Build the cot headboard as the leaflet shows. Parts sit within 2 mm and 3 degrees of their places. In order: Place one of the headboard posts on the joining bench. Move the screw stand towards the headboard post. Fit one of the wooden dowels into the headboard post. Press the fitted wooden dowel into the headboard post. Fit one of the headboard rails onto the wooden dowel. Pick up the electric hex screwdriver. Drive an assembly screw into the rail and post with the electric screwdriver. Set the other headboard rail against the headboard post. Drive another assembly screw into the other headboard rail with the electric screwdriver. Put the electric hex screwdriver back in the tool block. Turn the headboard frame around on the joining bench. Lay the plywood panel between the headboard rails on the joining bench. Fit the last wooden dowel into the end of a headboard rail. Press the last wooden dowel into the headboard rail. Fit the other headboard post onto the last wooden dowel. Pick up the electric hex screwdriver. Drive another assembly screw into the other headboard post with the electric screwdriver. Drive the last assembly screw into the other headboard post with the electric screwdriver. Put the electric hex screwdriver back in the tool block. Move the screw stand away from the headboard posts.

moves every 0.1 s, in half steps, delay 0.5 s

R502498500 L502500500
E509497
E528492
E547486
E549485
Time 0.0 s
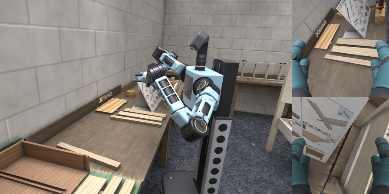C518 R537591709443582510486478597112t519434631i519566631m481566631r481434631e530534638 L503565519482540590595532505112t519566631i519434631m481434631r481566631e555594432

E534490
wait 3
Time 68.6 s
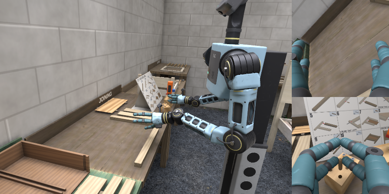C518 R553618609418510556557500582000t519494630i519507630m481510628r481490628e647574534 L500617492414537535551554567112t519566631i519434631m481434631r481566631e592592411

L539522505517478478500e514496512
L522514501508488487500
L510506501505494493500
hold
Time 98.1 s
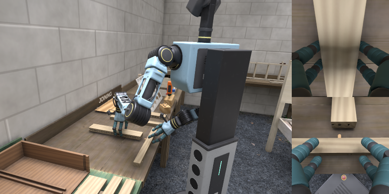C518 R517639495427564522529500596069t519457631i519542631m481543631r481457631e622593522 L467644513500600500529500596052t519533630i519465631m481465631r481533631e493582441

hold
hold
hold
L505500498
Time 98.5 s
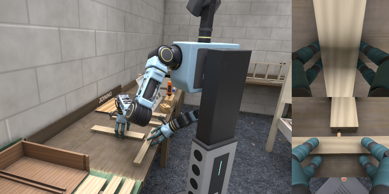C518 R515643496427564522529500596069t519457631i519542631m481543631r481457631e621593522 L470646512500600500529500596052t519533630i519465631m481465631r481533631e495582440

L509500496
L512500495
L514500496
R500498500 L515500497
R497500501 L516500495
R495500502 L516500495
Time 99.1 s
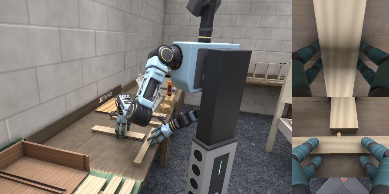C518 R515643496427564522529500596069t519457631i519542631m481543631r481457631e621593522 L471646511500600500529500596052t519533630i519465631m481465631r481533631e495582439

R492498502 L518500496
R491498504 L519500494
R488498505 L521500495t500460483i500559461
R485498506 L523500494
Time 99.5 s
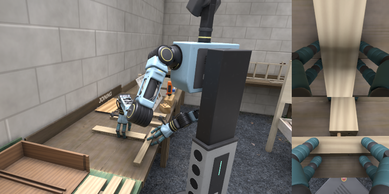C518 R515643496427564522529500596069t519457631i519542631m481543631r481457631e620593522 L472646511500600501529500596052t519533630i519465631m481465631r481533631e496582438

R483498507 L523500494
R482498508r500499501 L526500494t499459482i500559462m500560462
R480498507 L527500492
hold
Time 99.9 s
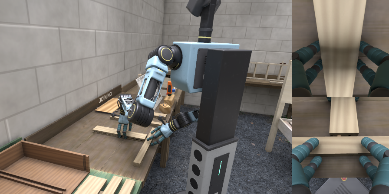C518 R515643495427565522529500596069t519457631i519542631m481543631r481457631e620593521 L473646510499600501529500596052t519533630i519465631m481465631r481533631e497582438

L523502494
R481498510m500499501
hold
Rr500498501
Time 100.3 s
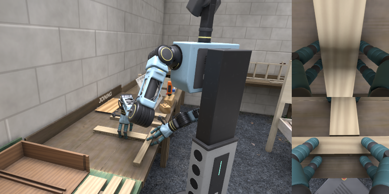C518 R515643495428566522529500596069t519457631i519542631m481544631r481458631e620593521 L475645510499600501529499596052t519533630i519465631m481465631r481533631e498582437

hold
hold
R489498508 L513500498
R495498504r500498502 L504500500
R502498501m500499502 L502500501
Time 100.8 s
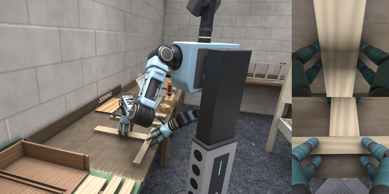C518 R515643495428566522529500596069t519457631i519542631m481543631r481457631e620593521 L475646510499600501529499596052t519533630i519465631m481465631r481533631e498582437

R507498499
R507500499m500500501
R507500499r500500499
Rr500501499e499500506
hold
Rm500501499r500501499
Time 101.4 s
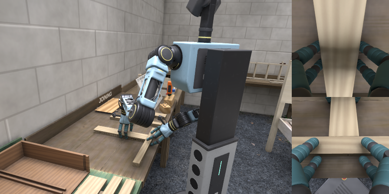C518 R515643496428565522529500596069t519457631i519542631m481542631r481457632e620593521 L475646510499600501529499596052t519533630i519465631m481465631r481533631e498582437

hold
L503502499t500478494i500536488m500536488r500465488
Lt501500500i500499500m500501500r500501500
Lt500502500i500498500m500498500r500502500
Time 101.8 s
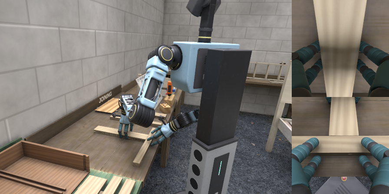C518 R516643495427564522529500596069t519457631i519542631m481542632r481456632e621593521 L475646510500600501529499596052t518533630i519465631m481465631r481533631e498582437

Lt500504500i500496500m500496500r500504500
Lt499510500i500491500m500491500r500510500
Lt500513501i500488500m500488500r500514500
Lt500510501i500492500m500492500r500510500
L502498501t500504501r500505500
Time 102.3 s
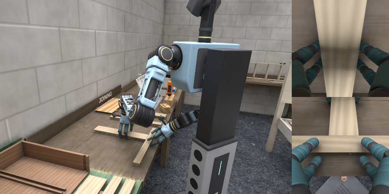C518 R516643495427564522529500596069t519457631i519542631m481543631r481457631e621593522 L475646510500600501529500596055t519535630i519463631m481463631r481535631e498582437

hold
Lt500499500
L502486501
L502462501
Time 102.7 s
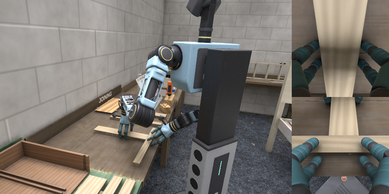C518 R516643495427564522529500596069t519457631i519542631m481543631r481457631e621593522 L475646510500600500529500596071t518543630i519456631m481456631r481543631e498582437

L502442501e488492493
L503428499e485492494
L503438499e487494495
L501460498
L500480500
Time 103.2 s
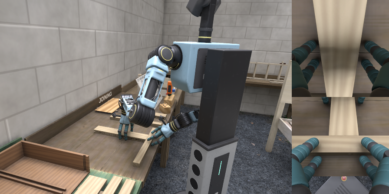C518 R516643495427564522529500596069t519457631i519542631m481543631r481457631e621593522 L475646510500600500529500596079t518547631i519453631m481453631r481547631e498582437

hold
hold
hold
R515466506i500499500m500499500r500501500 L503460499
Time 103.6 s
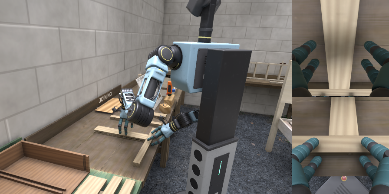C518 R516643495427564522529500596069t519457631i519542631m481543631r481457631e621593522 L475635510499600501529500596078t518547631i519453631m481453631r481547631e496581436

R526434519499502502500t500506500i500490500m500489500r500511500 L503428499
R533426552501504503500t500500499i500499500m500499500r500502500e547498539 L503430499
R534438589503506506500t500510499i500485499m500484499r500515499e552494560
R532450617505506507500t500498500i500504500m500504500r500496500e553490574 L502482501
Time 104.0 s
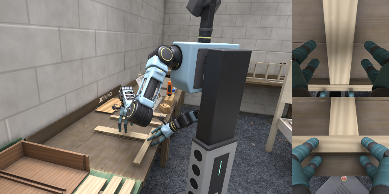C518 R516643495427564522529500596069t519457631i519542631m481543631r481457631e621593522 L475633510500600500529500596078t518547631i519453631m481453631r481547631e495581436

R531458633504506509500r500495500e555484580
R531462637504506509500e557478581
R531462637504508509500e555472580
R531462637506508510500e552468576
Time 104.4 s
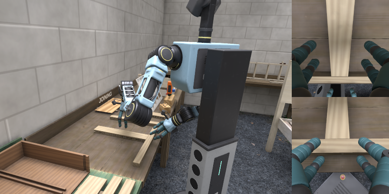C518 R520634500426564523529500596062t519459631i519538632m481538631r481462631e625593524 L475625510499600501529499596078t518547631i519453631m481452631r481547631e495580436

R532464635506508510500e552462571
R532464635506508510500e552458569
R532462635504508509500
R531462637505508507500
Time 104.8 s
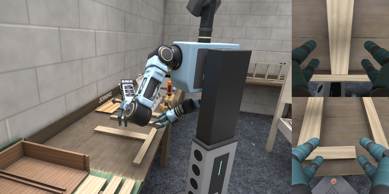C518 R524627521424560526532500595066t519458631i519540632m481541631r481459631e634591537 L475623510500600501529500596078t518547631i519453631m481452631r481547631e494580437

R531462637505508507500
R532464635505508507500e543444555
R532464635504508509500e540440551
R532462635506508510500e536440547
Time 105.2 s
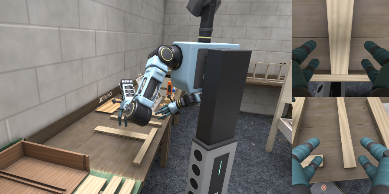C518 R529621543423555531536499593067t519458631i519541632m481542631r481458631e643585549 L475623510500600500529500596078t518547631i519453631m481452631r481547631e494580437

R528464629506506510500
R521474591
R514484551
hold
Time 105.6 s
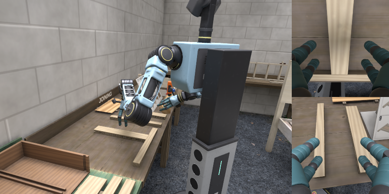C518 R534616565422552535540499592067t519458631i519541632m481542631r481458631e650577559 L475623510500600500529500596078t518547631i519453631m481452631r481547631e494580437

hold
hold
hold
hold
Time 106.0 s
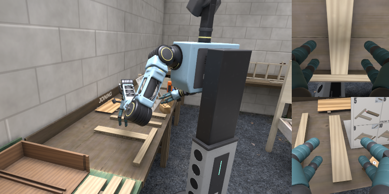C518 R538611584421547538543499591067t519458631i519541632m481542631r481458631e656568566 L475623510500600500529500596078t518547631i519453631m481452631r481547631e494580437

hold
R500500496
hold
L501500498
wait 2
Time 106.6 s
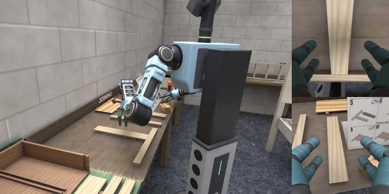C518 R538610585421547539543498590067t519458631i519541632m481542631r481458631e657567566 L475623510500600500529500596078t518547631i519453631m481452631r481547631e494580437

B499497503
B496488511
B491474523
R509498500 B487462535
B485452543
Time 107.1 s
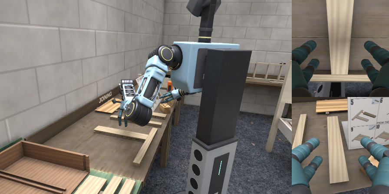C518 R538610585421547539543498590067t519458631i519541632m481542631r481458631e656567566 L475623510500600500529500596078t518547631i519453631m481452631r481547631e494580437

B483446548
B482443551
B483445551
B484449547
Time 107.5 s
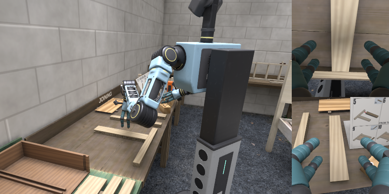C518 R540610584419547535538498592067t519458631i519541632m481542631r481458631e659567570 L481624506500600500524500597078t518547631i519453631m481452631r481547631e501580435

B486457540
B489467530
B493480518
B497492507
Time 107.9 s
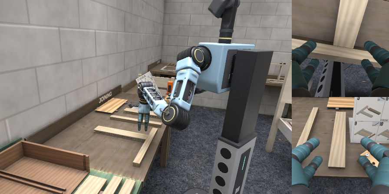C518 R552610583414547521522498597067t519458631i519541632m481542631r481458631e671567590 L507623496499600500508500600078t518547631i519453631m481452631r481547631e541580429

hold
hold
hold
hold
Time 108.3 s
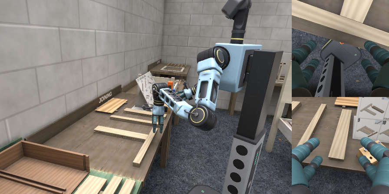C518 R558610584412546512513498599067t519458631i519541632m481542631r481458631e675567601 L521623493499600500499500600078t518547631i519453631m481452631r481547631e559580428

hold
R504498502
R501498507499502499500e504500499
R502496523497504497500e510502493
